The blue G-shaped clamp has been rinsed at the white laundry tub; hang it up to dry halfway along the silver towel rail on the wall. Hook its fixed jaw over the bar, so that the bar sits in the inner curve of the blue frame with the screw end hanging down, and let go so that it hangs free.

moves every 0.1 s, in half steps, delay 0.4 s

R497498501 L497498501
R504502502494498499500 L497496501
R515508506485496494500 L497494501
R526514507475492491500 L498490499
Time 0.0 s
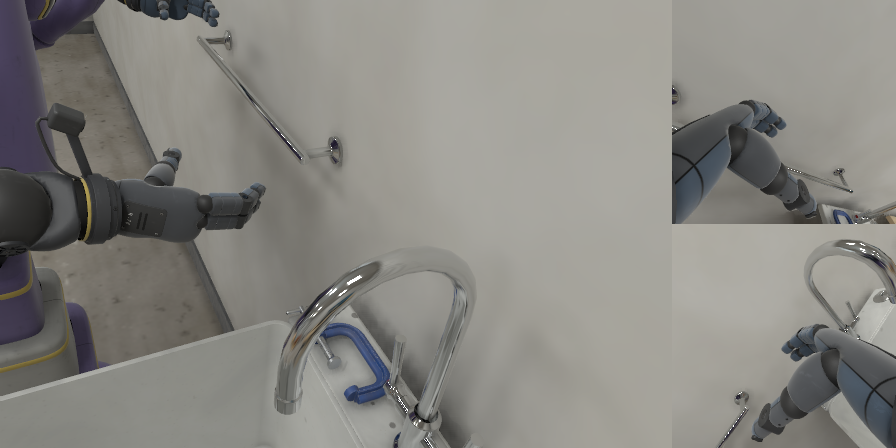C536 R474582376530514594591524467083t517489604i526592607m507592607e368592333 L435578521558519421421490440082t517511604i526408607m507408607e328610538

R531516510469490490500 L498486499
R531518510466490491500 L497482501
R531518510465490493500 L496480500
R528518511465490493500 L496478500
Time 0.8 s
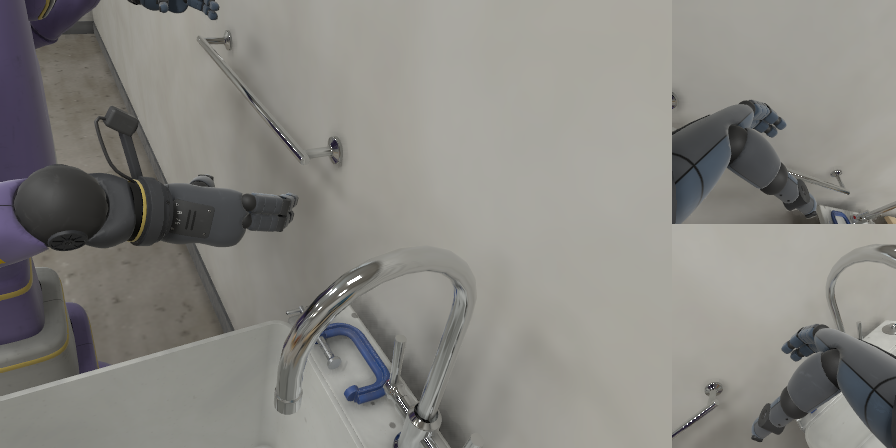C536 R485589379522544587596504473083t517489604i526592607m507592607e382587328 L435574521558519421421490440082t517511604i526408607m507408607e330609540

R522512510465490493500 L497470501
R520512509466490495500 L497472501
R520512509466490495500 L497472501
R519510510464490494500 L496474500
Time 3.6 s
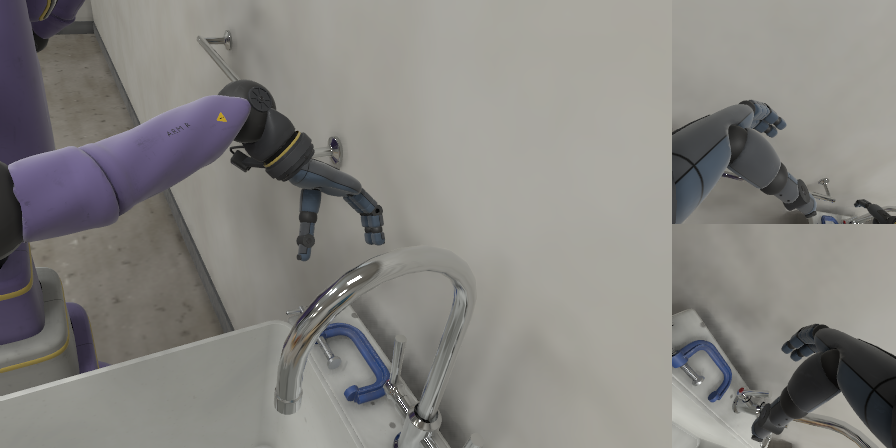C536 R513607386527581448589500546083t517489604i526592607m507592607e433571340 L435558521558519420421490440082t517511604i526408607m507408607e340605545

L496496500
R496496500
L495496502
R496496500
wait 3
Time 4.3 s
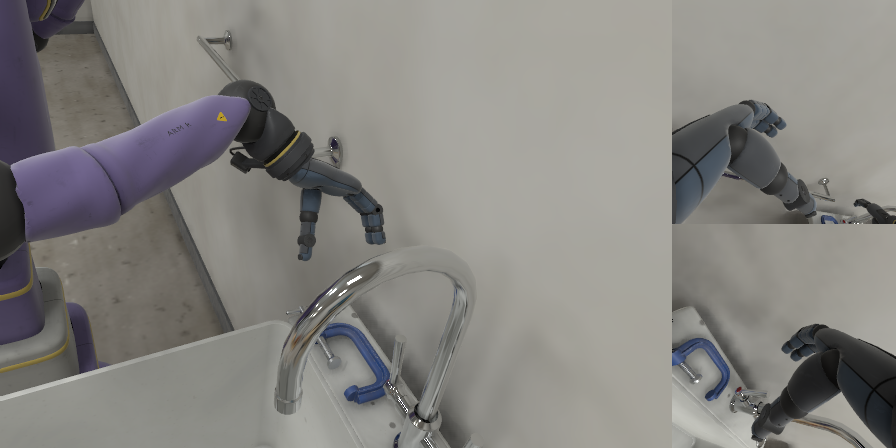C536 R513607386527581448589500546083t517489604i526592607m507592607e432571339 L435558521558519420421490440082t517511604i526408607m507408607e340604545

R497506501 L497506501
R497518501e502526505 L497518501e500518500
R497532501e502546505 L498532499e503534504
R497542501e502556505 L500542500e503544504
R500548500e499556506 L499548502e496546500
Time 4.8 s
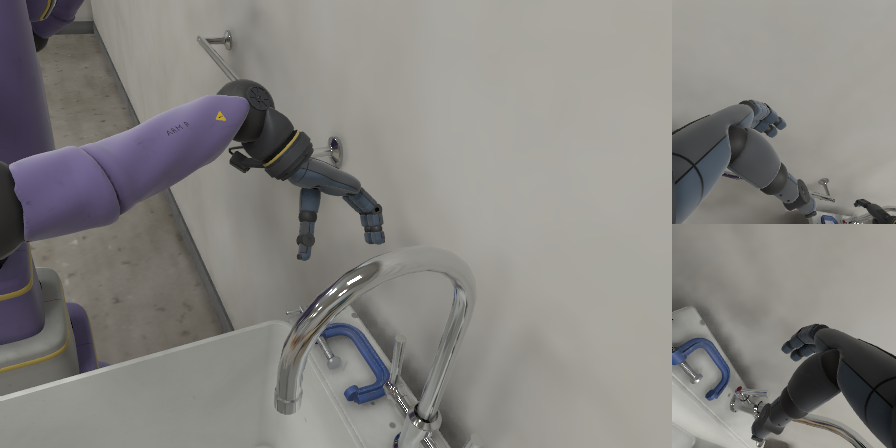C536 R513607386527581448589500546083t517489604i526592607m507592607e432571339 L435558521558519420421490440082t517511604i526408607m507408607e339605545

R497546501e502552505 L496546500e496544500
R496538500497500501500e503546504 L496540500e501542503
R496536498e504544502 L497538501e504542505
R500538500500500500500e504546502 L497538501e504542505
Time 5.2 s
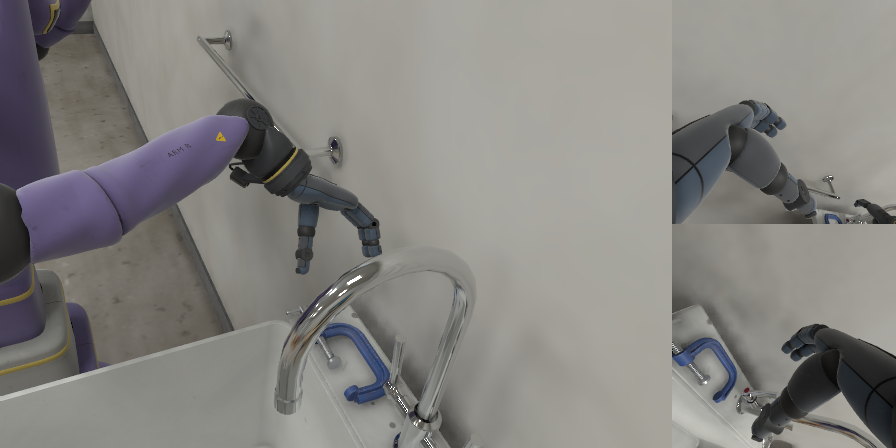C536 R513615386527581448589500546083t517489604i526592607m507592607e432582340 L435567521558519421421490440082t517511604i526408607m507408607e339613545

R497538501e502546501 L497538501e504542505
R497536501e502546501 L497538501e504542505
R498538499e502546501 L497540501e503544504
R497538501e504546502 L497538501e505542503
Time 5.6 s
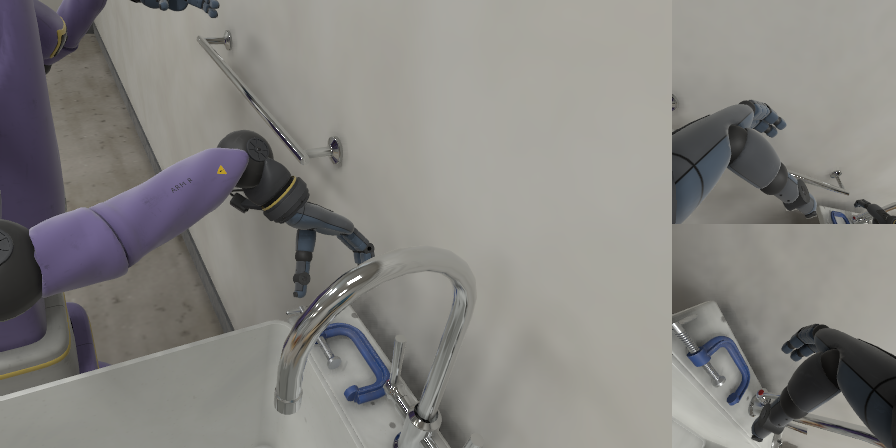C536 R513625386526581447589501546083t517489604i526592607m507592607e432592340 L435576521558519420421490440082t517511604i526408607m507408607e339623546

R497538501e502546501 L497538501e504542505
R497536501e502546501 L496536498e504542505
R496534500e502544501 L496536498e506542506
R496528498e503542499 L496528500e511540508
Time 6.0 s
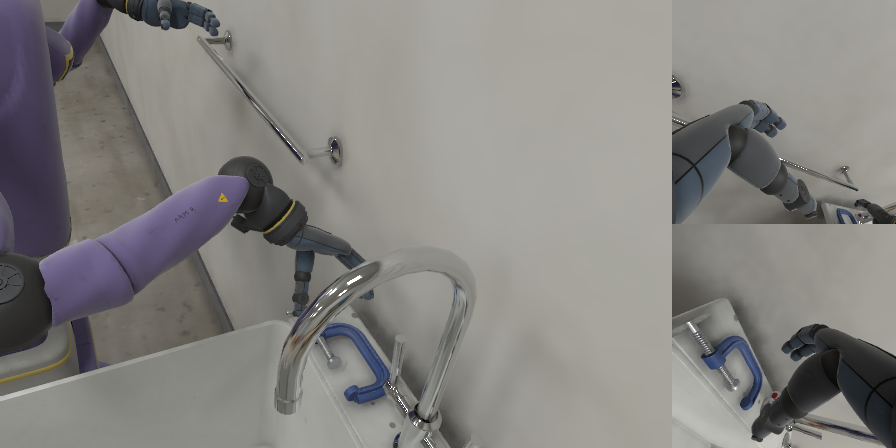C536 R513634386526581448589501546083t517489604i526592607m507592607e432601340 L435586521558519420421490440082t517511604i526408607m507408607e339632546

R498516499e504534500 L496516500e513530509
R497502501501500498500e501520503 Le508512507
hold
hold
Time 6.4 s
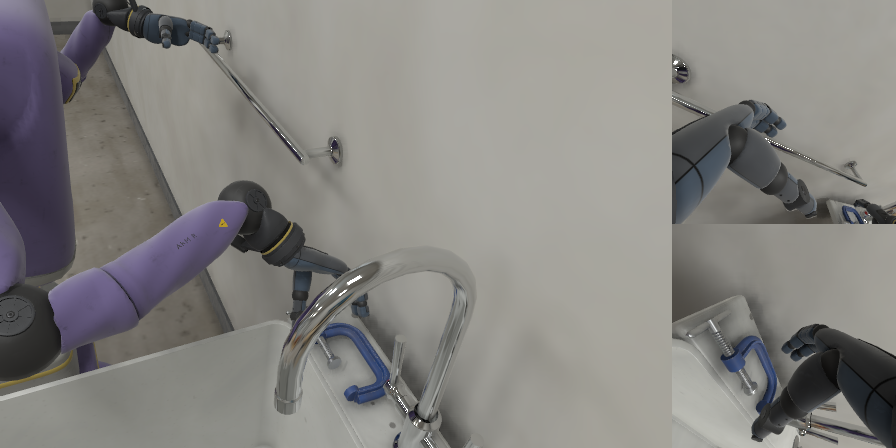C536 R513642386526581448589501546083t517489604i526592607m507592607e433611340 L435594521558519420421490440082t517511604i526408607m507408607e340641548

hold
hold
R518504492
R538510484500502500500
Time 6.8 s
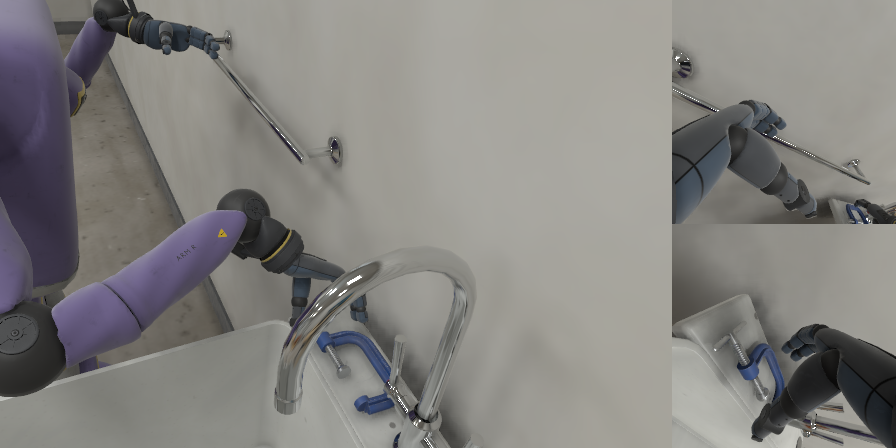C536 R513643386527581448589500546083t517489604i526592607m507592607e433613340 L434595521558519420421490440082t517511604i526408607m507408607e341643548

R548512478
R548514478
R536522483498502499500
R522530489
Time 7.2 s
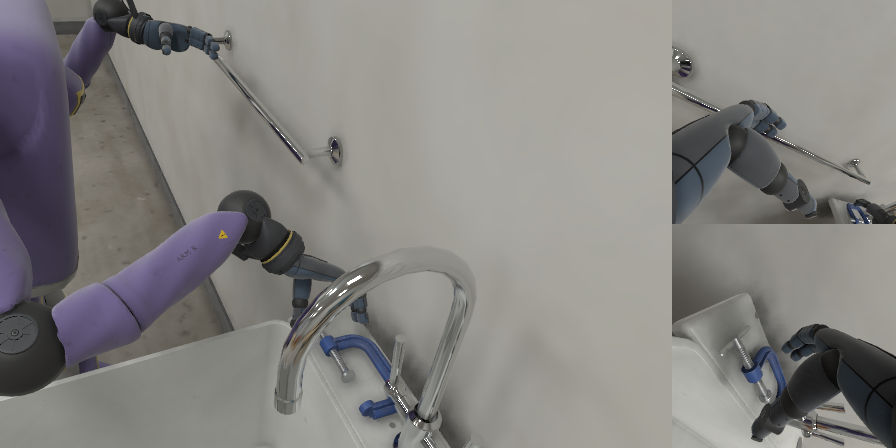C536 R515645384527581448589500546083t517489604i526592607m507592607e434614341 L435595521558519420421490440082t517511604i526408607m507408607e341643548

R510532494
R504530497
R498524499
R497516501
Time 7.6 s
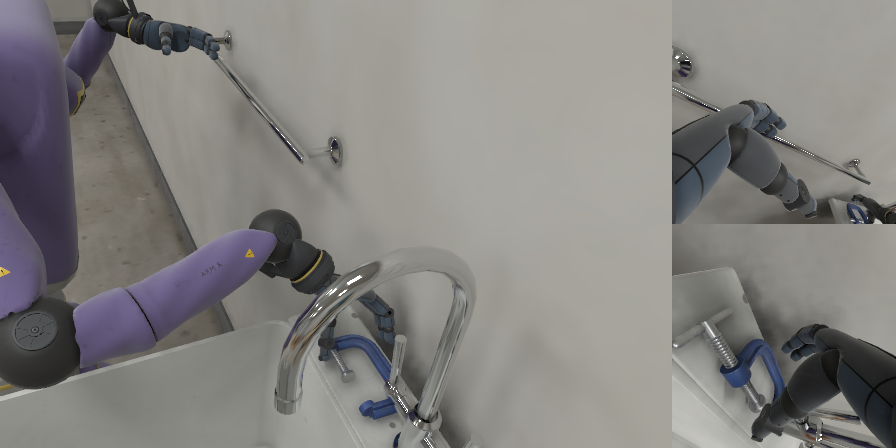C536 R525650381526581447590501544083t517489604i526592607m507592607e436616345 L435595521558519420421490440082t517511604i526408607m507408607e341643548

R497506501
hold
hold
Rt500504501i500495500m500495500
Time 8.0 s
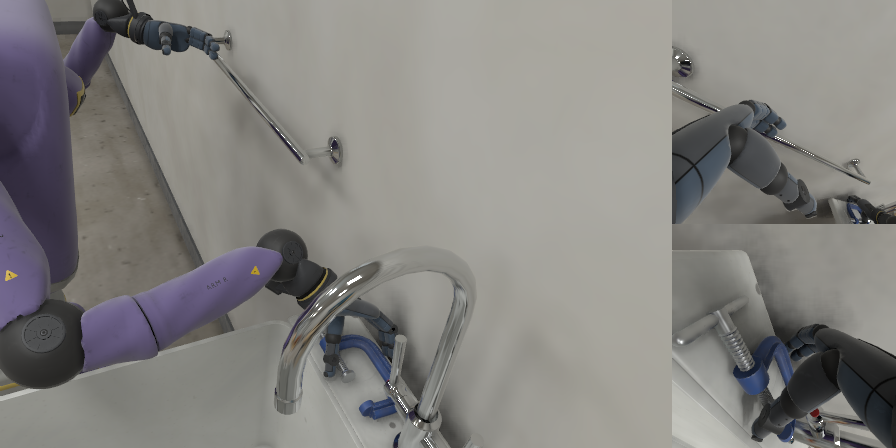C536 R526656380526581447590500544083t517489604i526592607m507592607e435618346 L435595521558519420421490440082t517511604i526408607m507408607e341643548

hold
Ri500495500m500495500
Rt500507500i500494500m500494500
Rt500506500i500499500
Rt500506500m500494500
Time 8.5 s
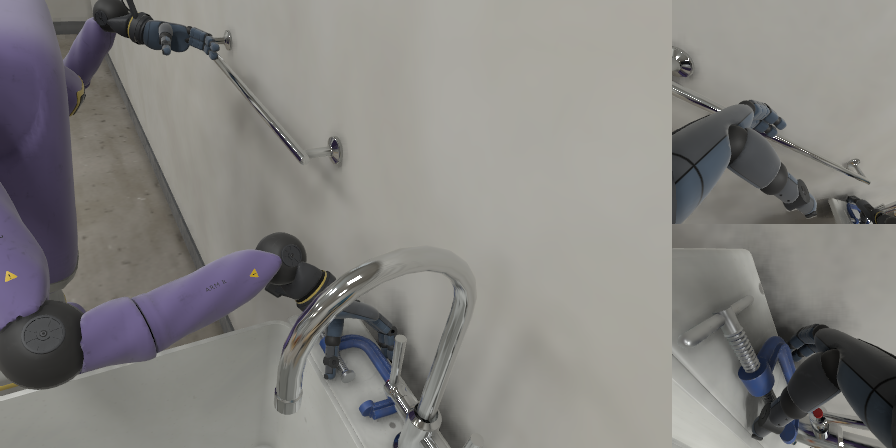C536 R526656380526581447590500544082t517492605i526589606m507589606e435618346 L435595521558519420421490440082t517511604i526408607m507408607e341643548

Rt500500501m500493500
Rm500493501
Rt500499500 L497498501
Ri500498501m500498501
Rt500510501i500491501m500494501
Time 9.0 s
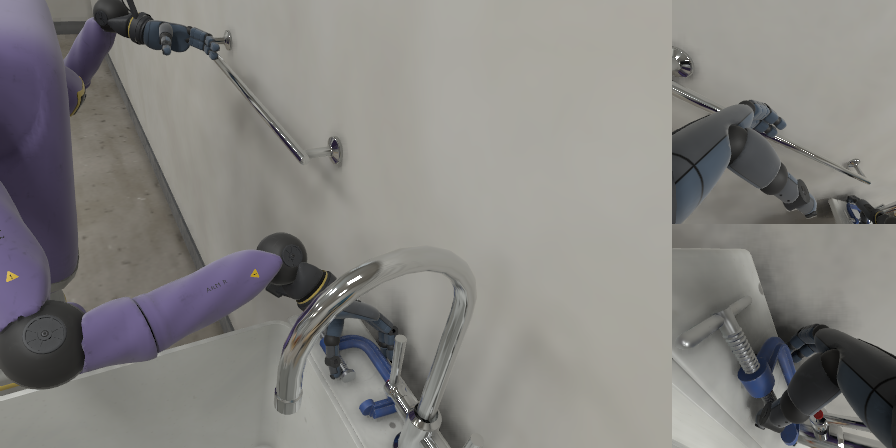C536 R526656380527581447590499544075t517498605i526589606m507589606e435619346 L435595521558519420421490440082t517511604i526408607m507408607e341643548

Rt501524501i500481501m500489501
Rt501537498i500471499m500483501
Rt502536497i500469498m500482501
Rt502535495i500468497m500481500
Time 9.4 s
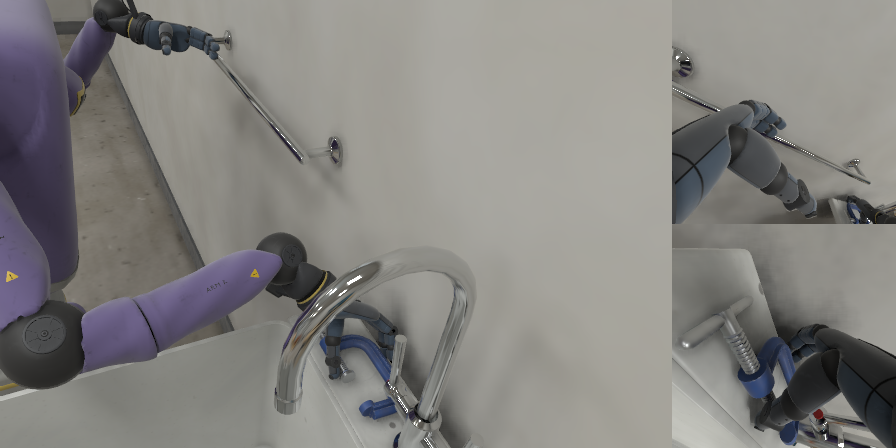C536 R526656380527581447590499544077t517496606i526589606m507589606e435619346 L435595521558519420420490440082t517511604i526408607m507408607e341643548

hold
Ri500469497
hold
hold
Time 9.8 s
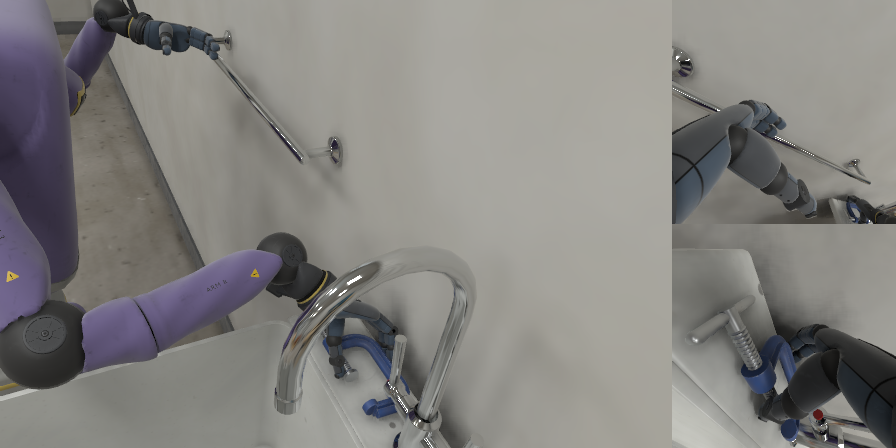C536 R526656380527581447590499544068t516504607i526588606m507588606e435619346 L435595521558519420421490440082t517511604i526408607m507408607e341643548

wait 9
R488496505
R481490515
R471484528t504534496
R464476533
R457458529
R462438520
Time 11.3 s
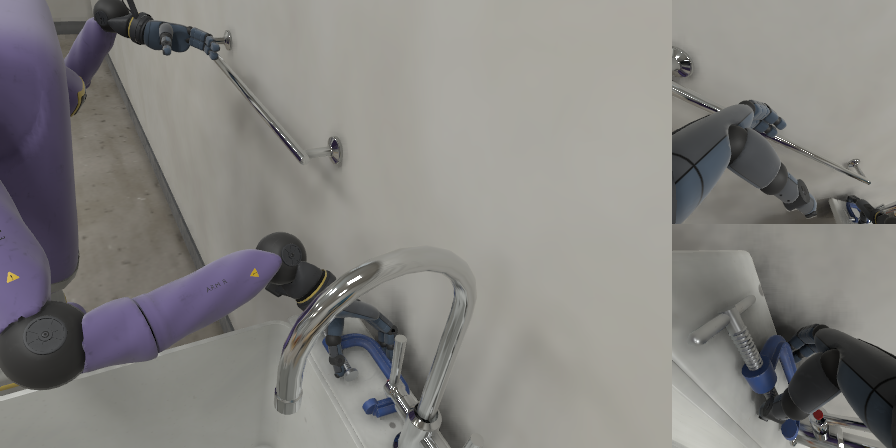C536 R526656382527581447590499544068t516504606i526588606m507588606e435619346 L435596521558519420421490440082t517511604i526408607m507408607e341643548

R467440514
R474452511t503537495m500484500
R483470507
R494486503500500500500
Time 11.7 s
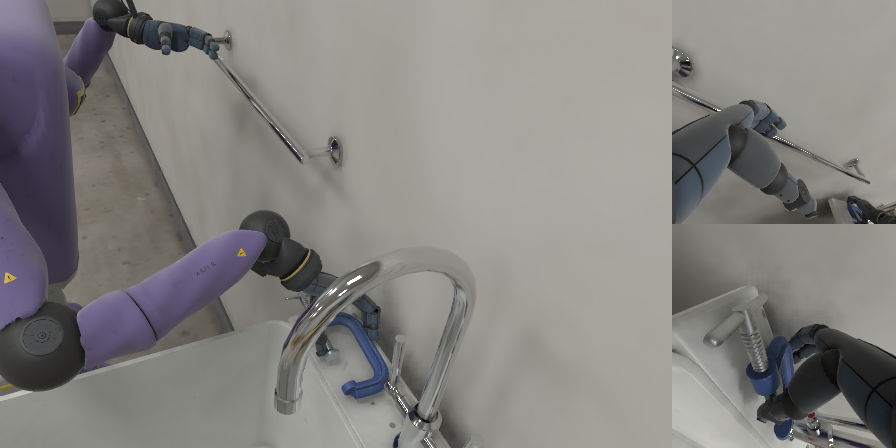C536 R518649387526581447590500544068t517502607i526586606m507586606e435618345 L435595521558519420420490440082t517511604i526408607m507408607e341643548

R497494501
hold
R497492501500498500500
R490488506505492498500
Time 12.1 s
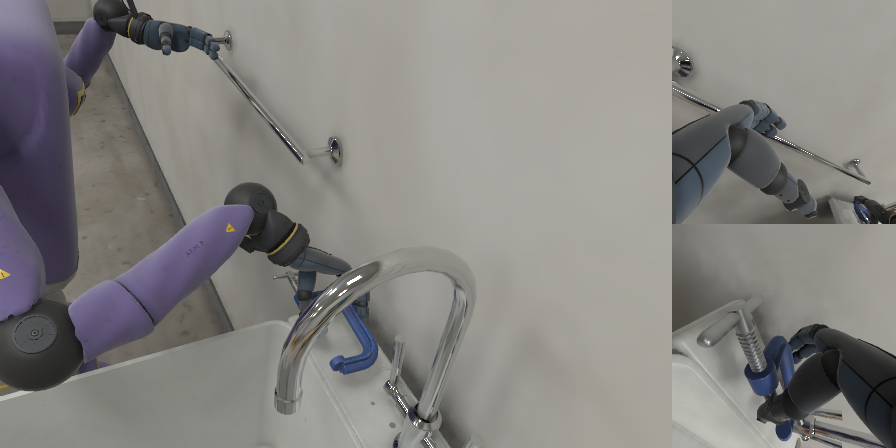C536 R514643389526581447590500544068t517502606i526585606m507585606e435616344 L435595521558519420421490440082t517511604i526408607m507408607e341643548

R484484509513484498500
R475480512517476498500
R471474516520472497500
R467472519522472494500
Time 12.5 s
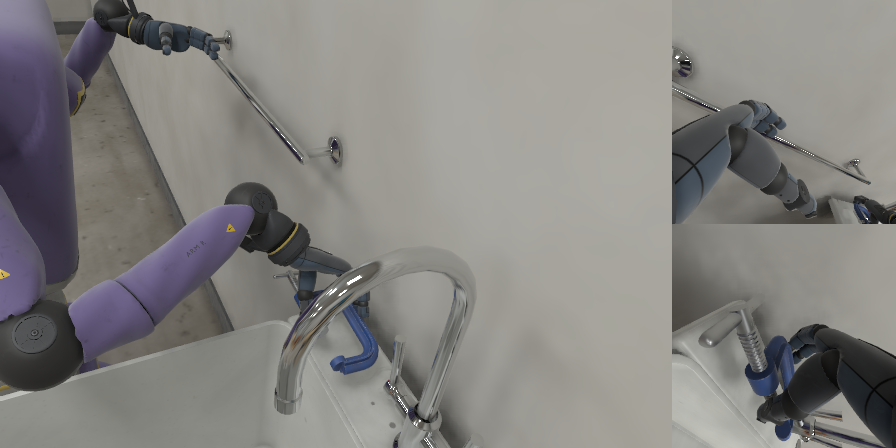C536 R514643389527582449588499547068t517502606i526585606m507585606e434615343 L435595521558519420421490440082t517511604i526408607m507408607e341643548

R467474519522472494500
R466474520523472494500
R464472521524472493500
R461470522524474490500
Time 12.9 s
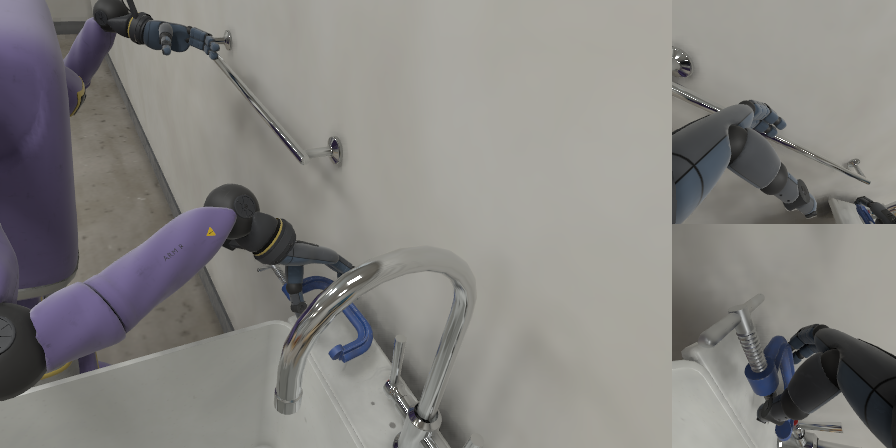C536 R509639393538586467578489562068t517502606i526585606m507585606e428608334 L435595521558519420420490440082t517511604i526408607m507408607e341643548

R461470522525476488500e457508483
R461468522525476486500
R460470524525476486500
R457470525524478486500
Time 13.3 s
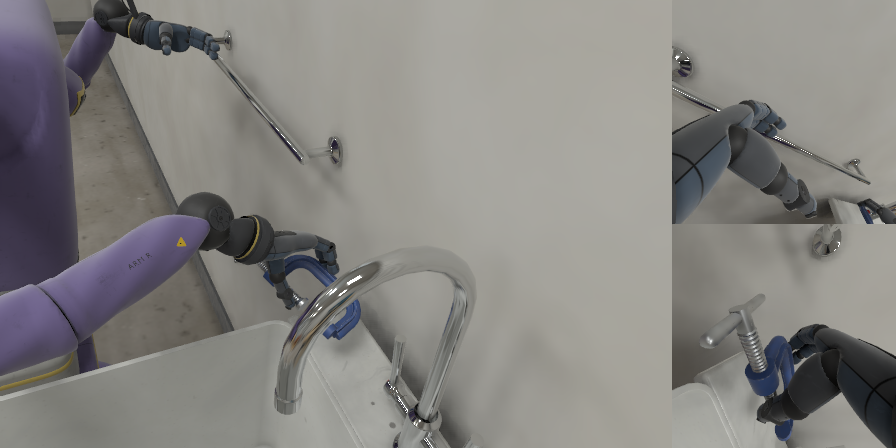C536 R502634398547588492562473573068t517502606i526585606m507585606e420604327 L435595521558519420420490440082t517511604i526408607m507408607e341643548

R457470525524478486500
R456470526525478484500
R455470528526480482500
R454472530526480482500
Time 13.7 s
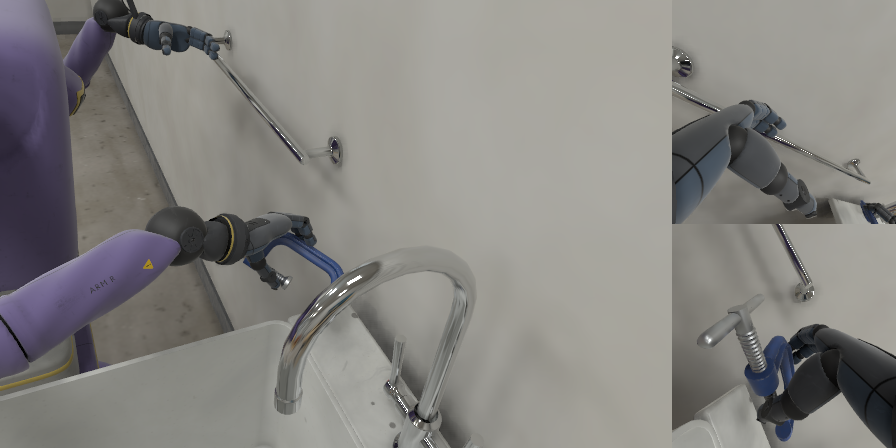C536 R494629403555582517545454576068t517502606i526585606m507585606e410606324 L435595521558519420420490440082t517511604i526408607m507408607e341643548

R454472530526480482500
R455474533525482479500
R454472534525482479500t502537496i500473498m500486501
R452472538525482479500
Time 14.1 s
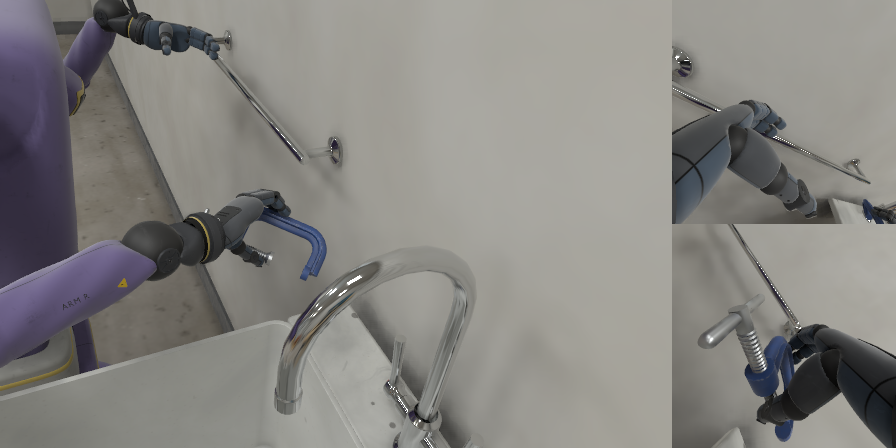C536 R485623410560569540526435572068t517501606i526585606m507585606e404602321 L435595521558519420420490440082t517511604i526408607m507408607e341643548

R454474539523482478500
R456474540524482477500
R455476542522482476500
R457476542522484476500
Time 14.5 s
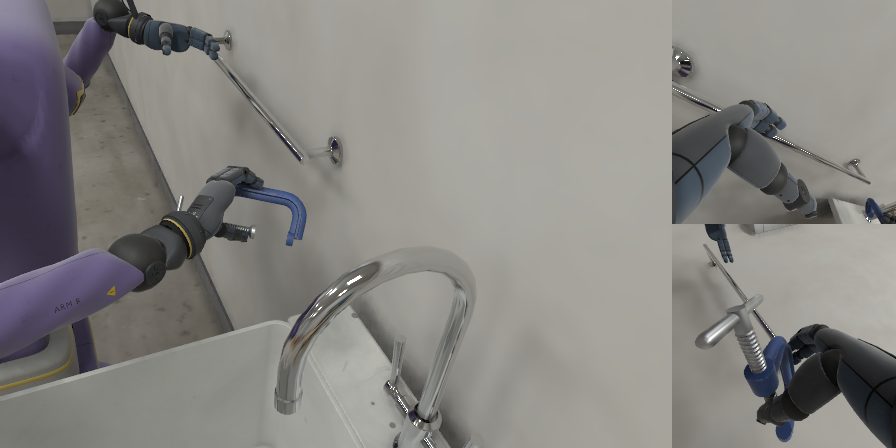C536 R476618418563550560506421560068t517501606i526584606m507584606e405598320 L435595521558519420421490440082t517511604i526408607m507408607e341643548

R459476546522484476500
R461478547522484476500
R463480548521484477500
R464480553521484477500
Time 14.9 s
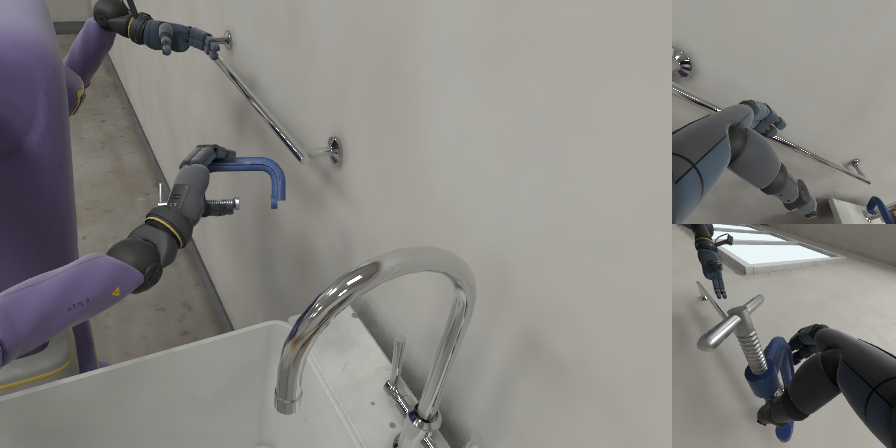C536 R467613428561528574484412546068t516500606i526584607m507584607e411601322 L435595521558519420421490440082t517511604i526408607m507408607e341643548

R464480558522484476500
R467482562522482476500
R471484566522482476500
R475484571522484476500
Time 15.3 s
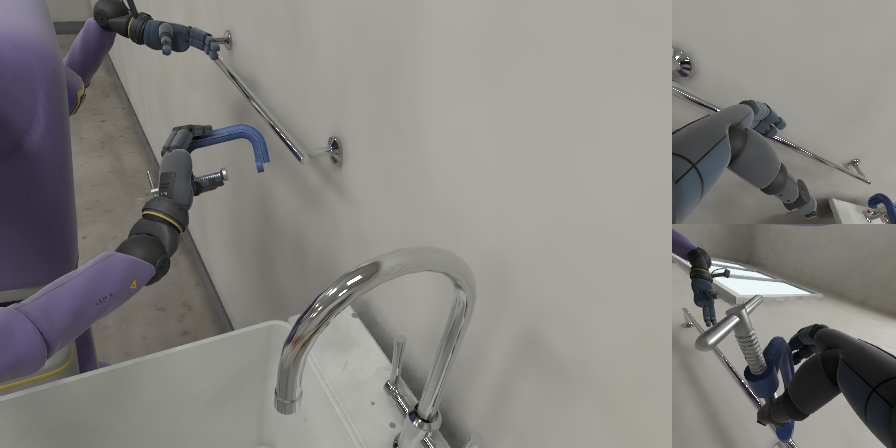C536 R459609439554504584464411528068t516500606i526584607m507584607e417612329 L435595521558519420421490440082t517511604i526408607m507408607e341643548

R476486574523484478500
R480488580523484478500
R484490585525484479500
R491492588527484480500
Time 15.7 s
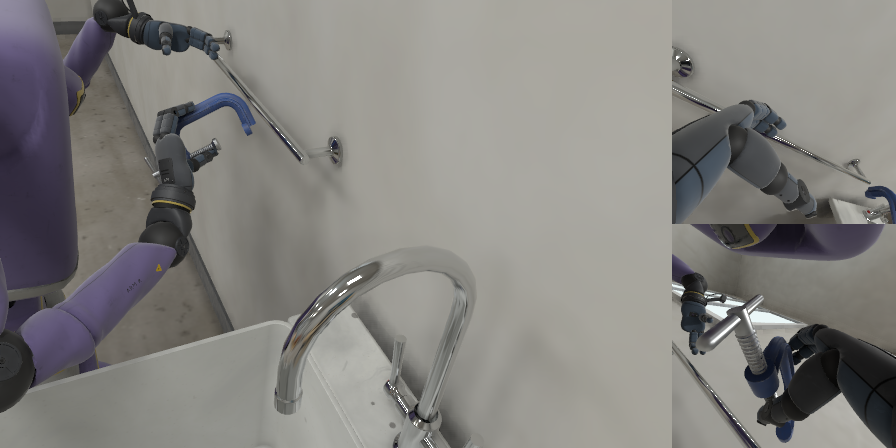C536 R453605454542480588446416507068t516500606i526584607m507584607e423627344 L435596521558519420421490440082t517511604i526408607m507408607e341643548

R494494590526484482500t504538495
R497496582522486485500e535512617
R499496565517490489500e526502596
R501496537510494494500e513500557
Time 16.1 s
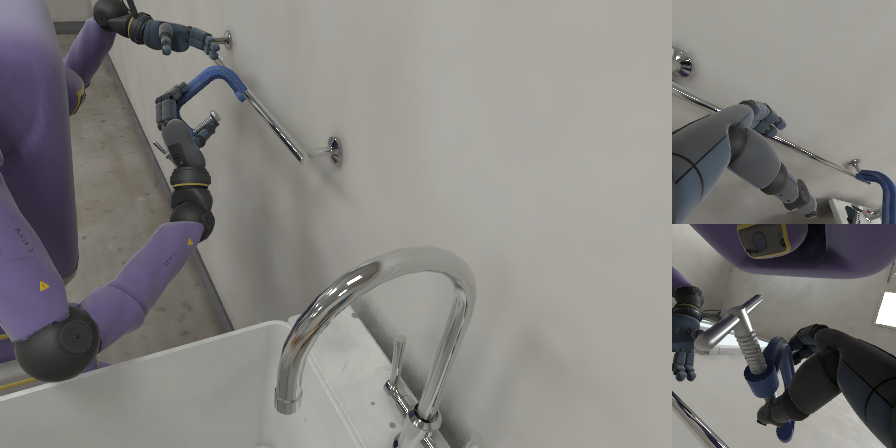C536 R449603472527458587434426484068t516501606i526584607m507584607e431638368 L435596521558519420421490440082t517511604i526408607m507408607e341643548

Re505498521
R498496499
hold
hold
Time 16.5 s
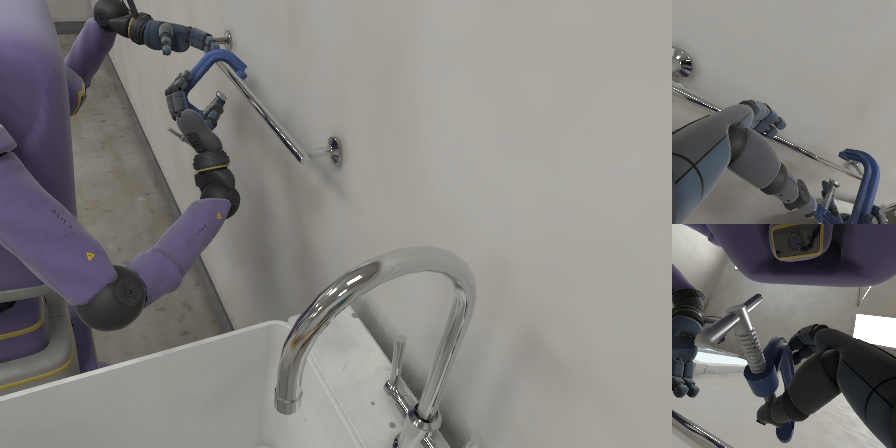C536 R449603487515444582430436469068t517501606i526584607m507584607e436640388 L435596521558519420421490440082t517511604i526408607m507408607e341643548

hold
R499496497
R502496496
hold
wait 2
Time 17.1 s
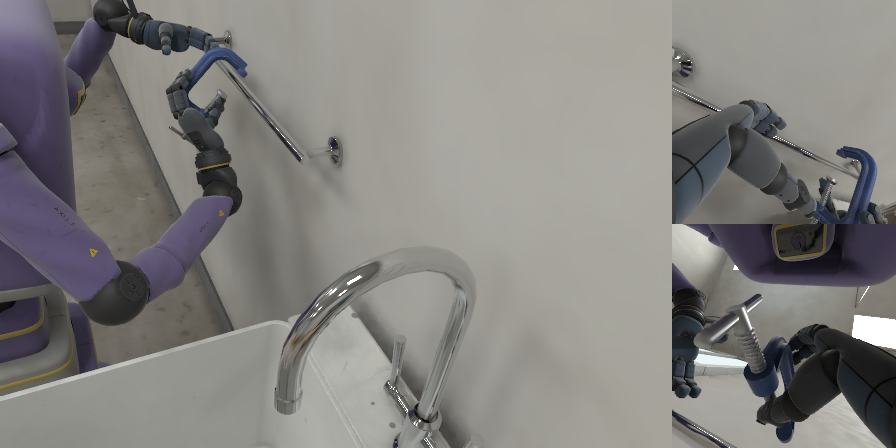C536 R449603487515445582430435469068t517501606i526584607m507584607e436640388 L435596521558519420421490440082t517511604i526408607m507408607e341643548

R506508515502500496500
R514522528503500490500
R520528538504500488500
R523530537504500488500
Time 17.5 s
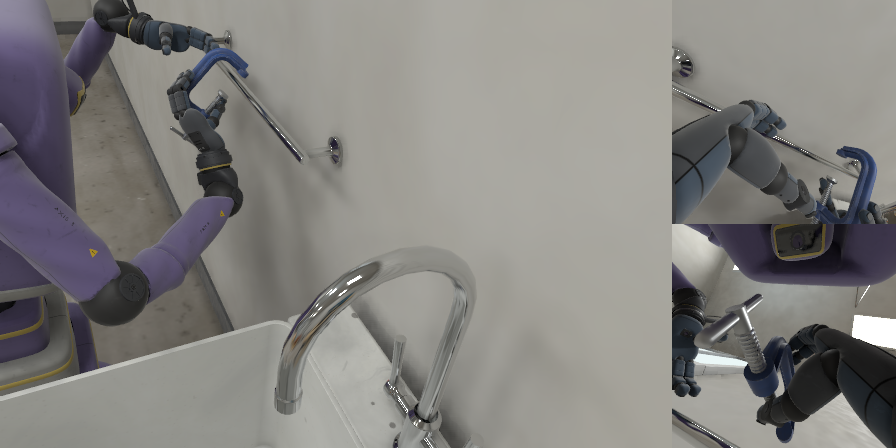C536 R450603487515445582430435469068t517501606i526584607m507584607e436640388 L435596521558519420420490440082t517511604i526408607m507408607e341643548

R521530536502500488500
R522530535503500486500
R522528530503500486500
R519526524503500486500
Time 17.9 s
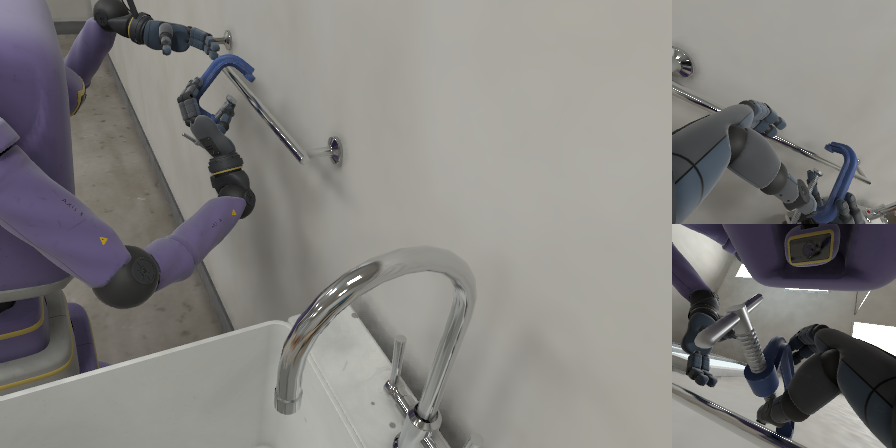C536 R454610494511441580425442468068t517501606i526584607m507584607e438638399 L435596521558519420421490440082t517511604i526408607m507408607e341643548

R514520517504500488500
R507516508503500490500
R504512502
R502510501502500496500
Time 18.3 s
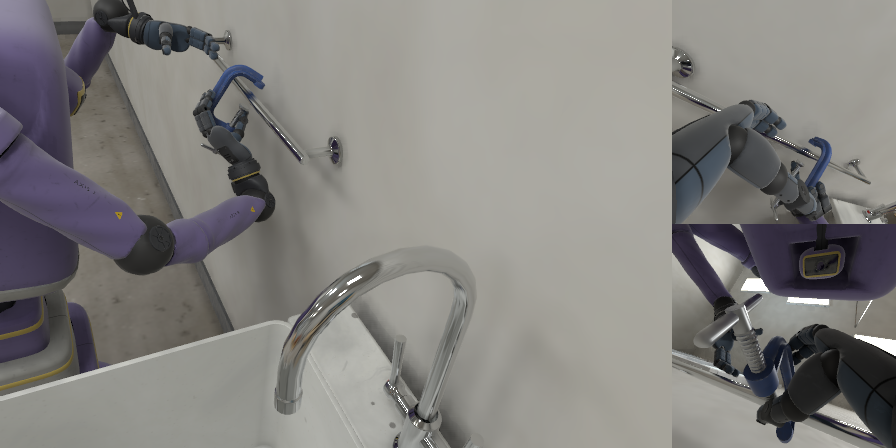C536 R459617500504439579420451466068t517501606i526584607m507584607e440633413 L435596521558519420421490440082t517511604i526408607m507408607e341643548

R500504500501500498500
hold
R497498496
hold
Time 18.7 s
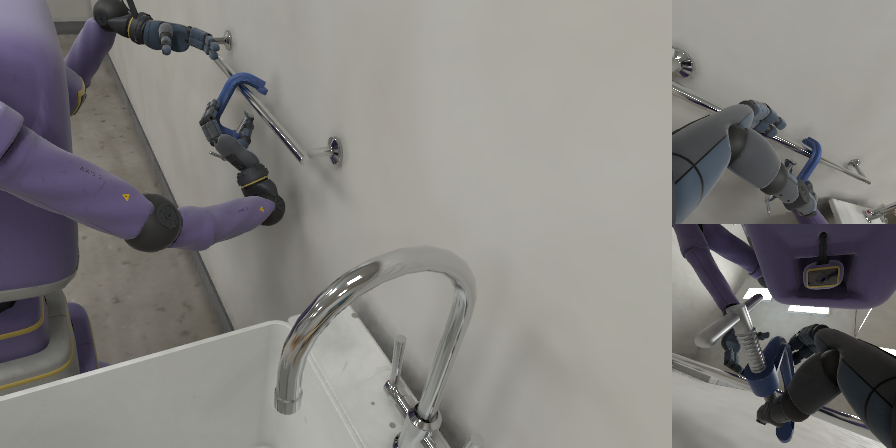C536 R460621502501437578418455465068t517501606i526584607m507584607e440630420 L435595521558519420421490440082t517511604i526408607m507408607e341643548

hold
R497500496t504529498i500480499m500490500
Rt501510500i500493500m500497500
Rt500499500i500501500m500501500
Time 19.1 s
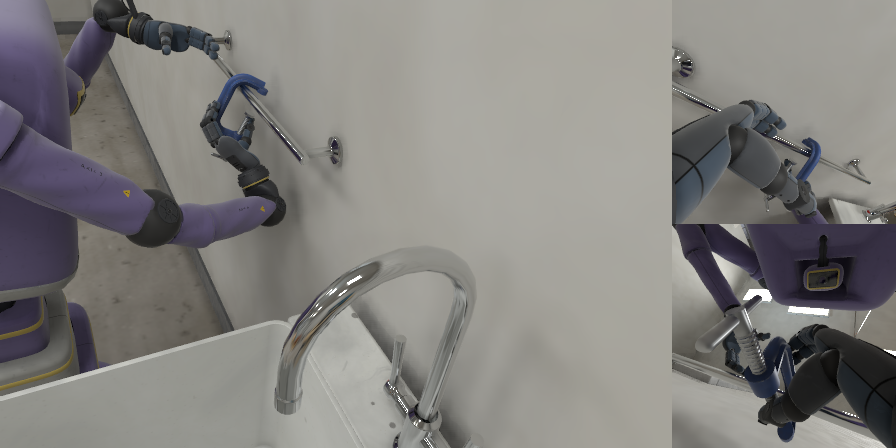C536 R460621502501437578418456465068t516501606i526584607m507584607e440630420 L435596521558519420421490440082t517511604i526408607m507408607e341643548

Rt501497500i500503500m500503500
Rt501496500i500505500m500505500
Rt502491498i500507500m500506500
Rt502490498i500505500m500504500
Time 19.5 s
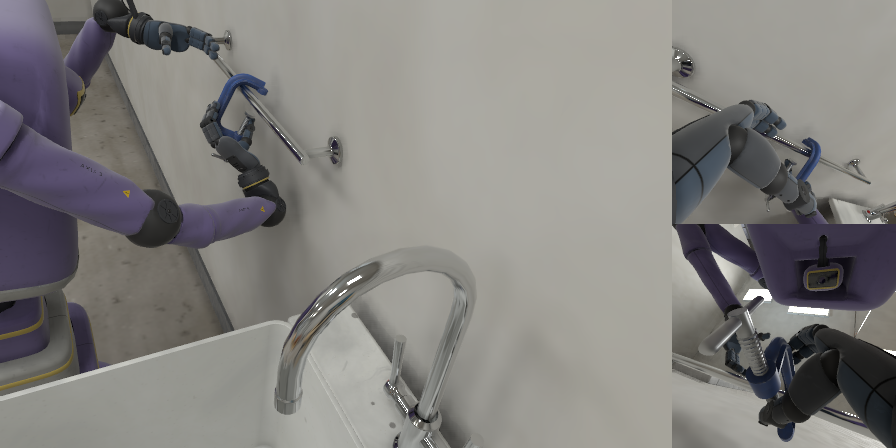C536 R460621502501437578418456465070t514500606i526586606m507585606e440630420 L434596521558519420421490440082t517511604i526408607m507408607e341643548

Rt502491497i500502500
Rt502494498
hold
R499496497500502500500t502500500
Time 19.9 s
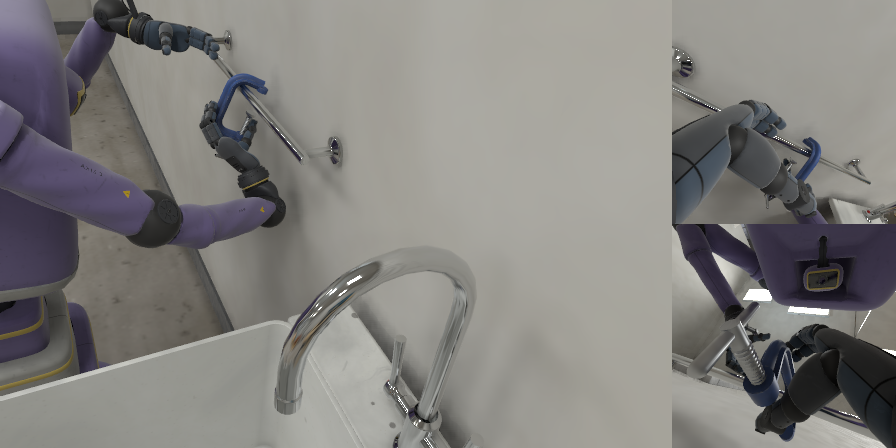C536 R460622502501437578418455465083t516490604i526592607m507592607e440630420 L435596521558519420421490440082t517511604i526408607m507408607e341643548

R504504500500510500500t503502501
R508512498500516500500t502503502
R503522481500512500500t502503502
R494530460t498503501
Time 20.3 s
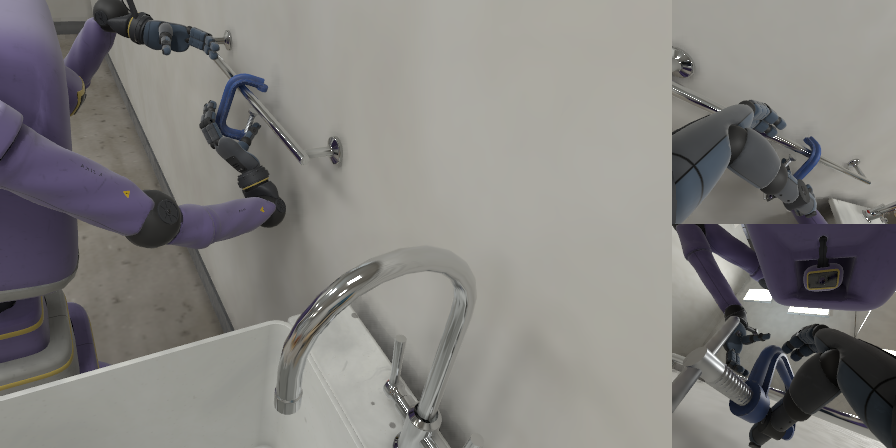C536 R460622502501437578417455466083t518484602i526592607m507592607e440630420 L435596521558519420420490440082t517511604i526408607m507408607e341643548

R482534445t497502501
R472536437
R461538433
R452538433
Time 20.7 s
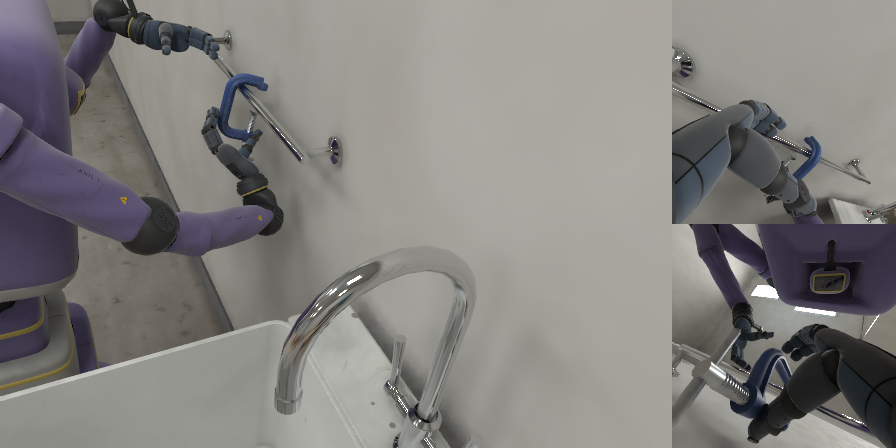C536 R461627498508437578415455472083t519488604i526592607m507592607e439633416 L435596521558519420420490440082t517511604i526408607m507408607e341643548

R454534439
R463526451e486512449
R478512472
hold
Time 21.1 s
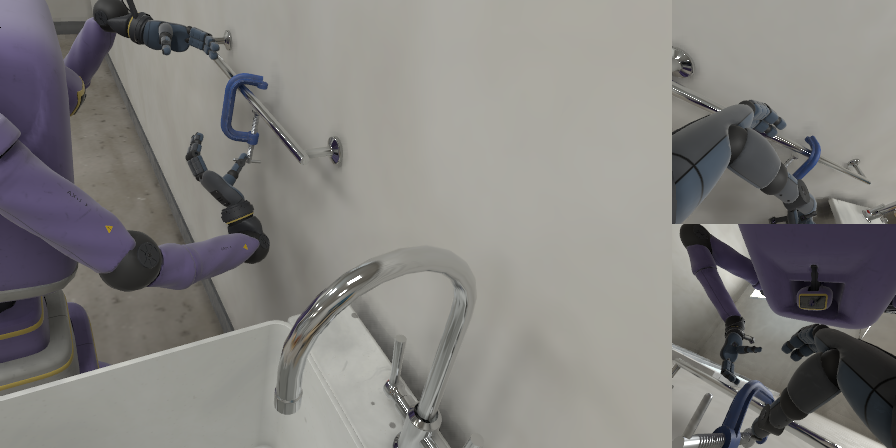C536 R454635484508437578415455472083t517489604i526592607m507592607e434640401 L434595521558519420420490440082t517511604i526408607m507408607e341643548

hold
hold
hold
hold
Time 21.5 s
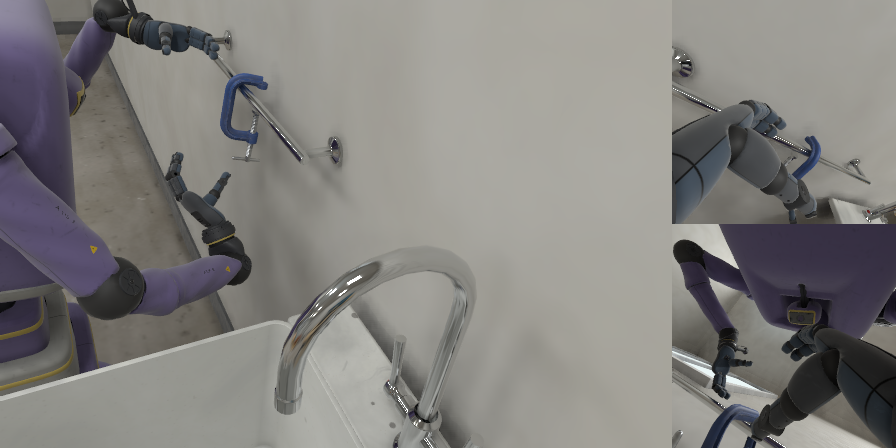C536 R449639478508437578415456472083t517489604i526592607m507592607e432642393 L435596521558519420420490440082t517511604i526408607m507408607e341643549

R497498501
hold
hold
hold
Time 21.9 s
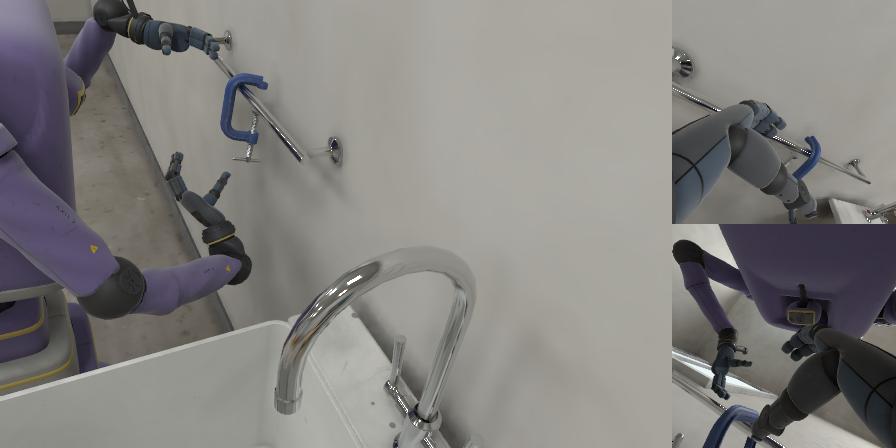C536 R449639478507437577415456472083t517489604i526592607m507592607e432642393 L435595521558519420420490440082t517511604i526408607m507408607e341643548

hold
hold
hold
hold
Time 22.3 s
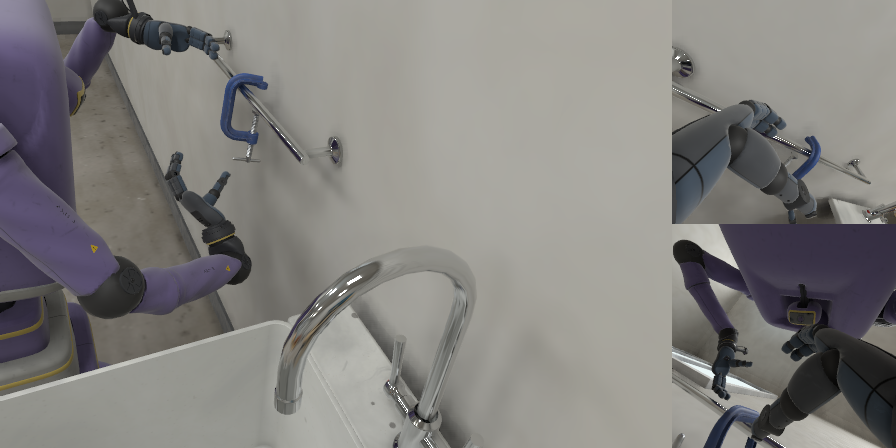C536 R449639478507437577415456472083t517489604i526592607m507592607e432642394 L435595521558519420420490440082t517511604i526408607m507408607e341643548

hold
hold
hold
hold
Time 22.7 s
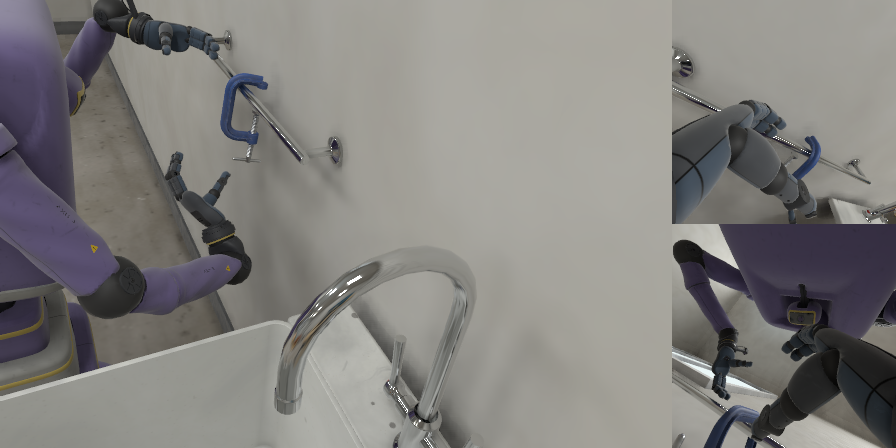C536 R449639478507437577415456472083t517489604i526592607m507592607e432642394 L435596521558519420421490440082t517511604i526408607m507408607e341643548

hold
hold
hold
hold
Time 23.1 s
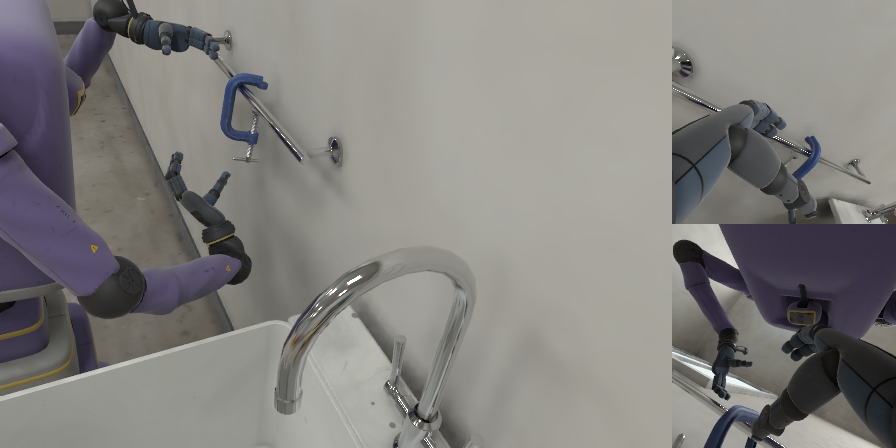C536 R449639478507437577415456472083t517489604i526592607m507592607e432642394 L435596521558519420421490440082t517511604i526408607m507408607e341643548

done
